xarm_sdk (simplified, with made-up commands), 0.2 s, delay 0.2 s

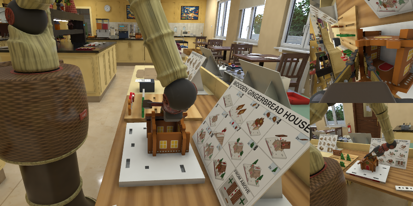R 552 -17 132, -16 80 -57, 11 -56 -82, 11. Base. Camera 594 -718 445, -12 93 -35, 99 13 1
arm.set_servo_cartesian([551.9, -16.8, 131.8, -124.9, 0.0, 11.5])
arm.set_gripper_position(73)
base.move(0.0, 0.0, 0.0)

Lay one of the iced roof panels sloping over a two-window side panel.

arm.set_servo_cartesian([551.8, -16.6, 132.3, -124.8, -0.1, 11.5])
arm.set_gripper_position(145)
base.move(0.0, 0.1, 0.0)
